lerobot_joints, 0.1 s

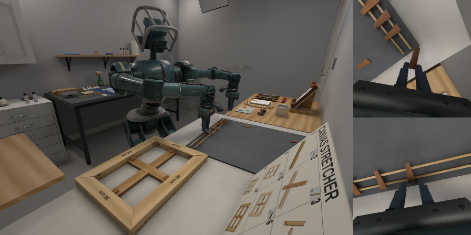R joints 89 -6 -97 83 90 -83 71, 379 122 45, 0 0 -100, 32 -95 0, 30. L joints 105 100 -105 124 88 -91 -97, 297 432 82, -1 -1 -100, -86 51 0, 18. Torso joints 305. Base. Camera 974 -489 422, -77 54 -35, 57 82 0
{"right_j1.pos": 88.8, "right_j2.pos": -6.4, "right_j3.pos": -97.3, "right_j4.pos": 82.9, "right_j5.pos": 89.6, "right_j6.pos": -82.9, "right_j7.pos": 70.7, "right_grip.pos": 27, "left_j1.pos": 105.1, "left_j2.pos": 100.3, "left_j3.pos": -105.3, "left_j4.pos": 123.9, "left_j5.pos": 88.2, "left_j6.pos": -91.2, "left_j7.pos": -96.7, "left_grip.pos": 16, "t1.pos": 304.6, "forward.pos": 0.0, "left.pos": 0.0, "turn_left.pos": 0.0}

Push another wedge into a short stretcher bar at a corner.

{"right_j1.pos": 88.5, "right_j2.pos": -6.5, "right_j3.pos": -97.5, "right_j4.pos": 82.6, "right_j5.pos": 89.4, "right_j6.pos": -82.6, "right_j7.pos": 70.5, "right_grip.pos": 27, "left_j1.pos": 105.1, "left_j2.pos": 100.2, "left_j3.pos": -105.3, "left_j4.pos": 123.8, "left_j5.pos": 88.2, "left_j6.pos": -91.2, "left_j7.pos": -96.6, "left_grip.pos": 0, "t1.pos": 304.6, "forward.pos": 0.0, "left.pos": 0.0, "turn_left.pos": 0.0}
